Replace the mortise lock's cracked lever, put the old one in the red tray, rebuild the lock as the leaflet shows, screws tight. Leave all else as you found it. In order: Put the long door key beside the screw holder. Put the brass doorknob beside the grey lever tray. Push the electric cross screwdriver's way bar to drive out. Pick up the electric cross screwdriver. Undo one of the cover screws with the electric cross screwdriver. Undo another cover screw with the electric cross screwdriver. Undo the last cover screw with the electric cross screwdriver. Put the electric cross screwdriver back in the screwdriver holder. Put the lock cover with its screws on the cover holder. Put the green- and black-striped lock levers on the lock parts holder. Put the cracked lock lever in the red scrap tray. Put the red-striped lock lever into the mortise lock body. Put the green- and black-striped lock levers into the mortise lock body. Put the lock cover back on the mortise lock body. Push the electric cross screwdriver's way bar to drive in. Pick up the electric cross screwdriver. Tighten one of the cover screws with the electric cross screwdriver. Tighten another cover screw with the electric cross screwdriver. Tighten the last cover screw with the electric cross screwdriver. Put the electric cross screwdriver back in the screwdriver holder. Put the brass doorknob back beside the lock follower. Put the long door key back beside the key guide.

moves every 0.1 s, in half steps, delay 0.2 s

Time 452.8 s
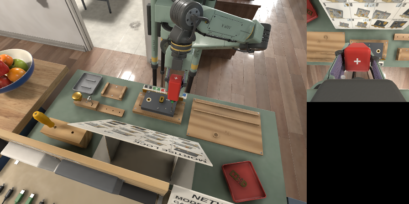C557 R520622340495596473404502526041e599603386

hold
hold
hold
hold
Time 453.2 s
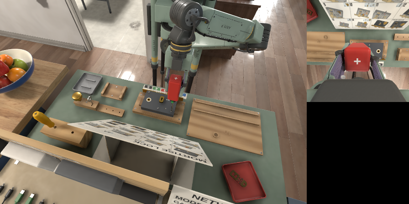C557 R520622340495596473404502526041e599603386

hold
hold
R500512500
hold
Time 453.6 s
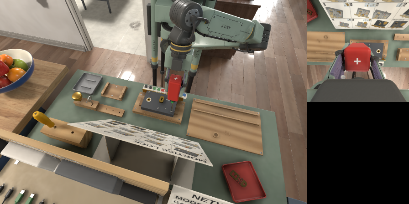C557 R520622340495596473404502526041e599603386

hold
R501512497
hold
R500512500
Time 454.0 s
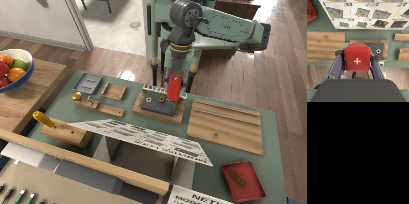C557 R520622340495596473404502526041e599603386

R500512500
hold
R499512498
hold
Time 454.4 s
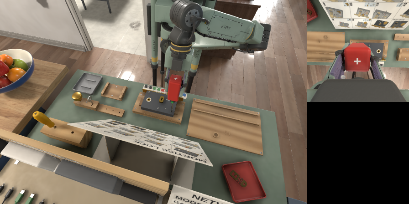C557 R520622340495596473404502526041e599603386

hold
hold
hold
hold
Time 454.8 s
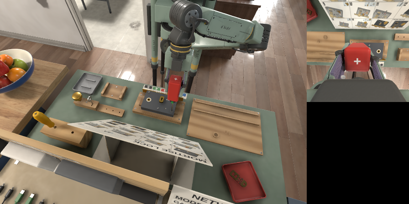C557 R520623340495596473404503526041e599603386

hold
hold
hold
hold
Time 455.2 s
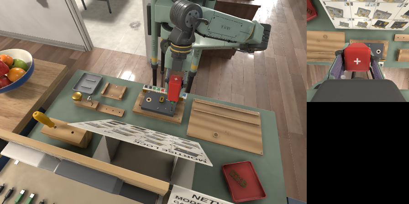C557 R520623340495596473403502525041e599603386

hold
hold
R500506500502504499500
R500500500502502499500
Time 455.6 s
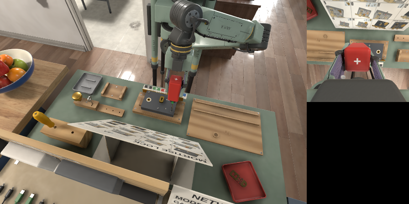C557 R520623340495596473403502524041e599603386

R500490500502500499500
R498480501
R496464502502502499500
R493458504500504500500
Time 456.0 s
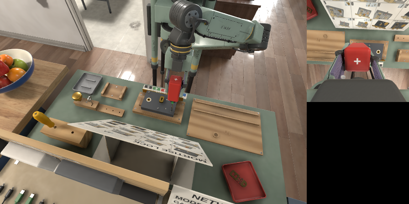C557 R520622340496596474403502523041e599603386

R474476503500504500500
R452490504
R424496507e456456474
R406496508e443448467
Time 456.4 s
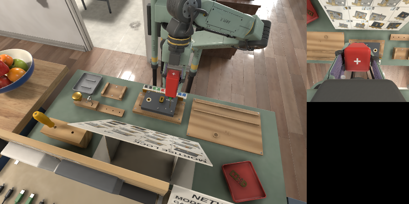C557 R516616341495597474403502526041e596599384

R397496508e431452458
R397498508498500501500e425476438
R396498509e415494424
R396498509e409496429
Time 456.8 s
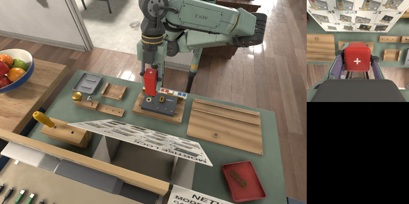C557 R496615342496597474403503526041e584588377

R396498509e404498436
R395496508e402496446
R395496500e397504449
R399496491e399508457
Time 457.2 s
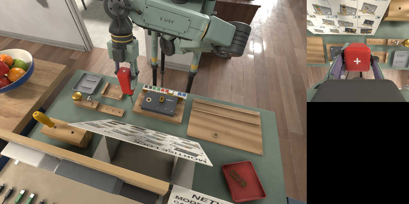C557 R474615344496597474403503526041e564587362

R401496474e404504470
R405496461
R410494449
R419494439
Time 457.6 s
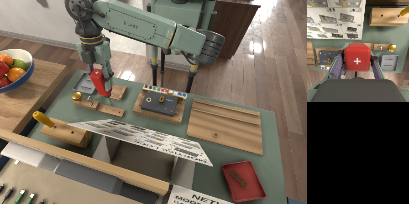C557 R452615340496597474403503526041e541587353

R422494433
R421494431
R421492434
R424492437
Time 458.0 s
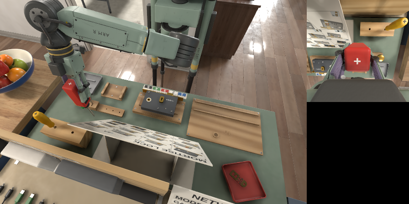C557 R434614327496597475403503526041e522587351

R438496445
R453500455
R471508472
R487514484
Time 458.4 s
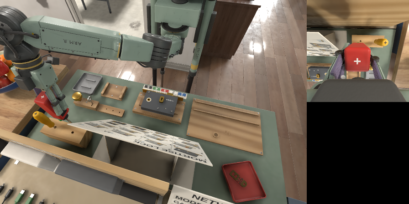C557 R418613315496597475403502526041e502589353

R498512492
R501506497
R502502499
hold
